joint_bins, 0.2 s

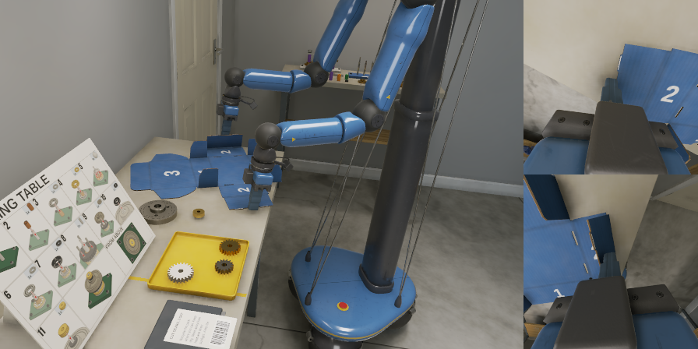R joints -7 15 81 0 -88 1, 557 -155 63, 14 1 -99, 11 -99 0, 0. L joints 10 8 81 0 -81 -4, 510 293 14, 14 2 -99, 11 -99 0, 0. Torso joints 816. Base. Camera 700 1349 666, -17 -87 -45, -98 16 6

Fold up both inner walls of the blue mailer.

120 129 114 127 140 137 3 128 128 128 128 128 128 0 128 128 128 128
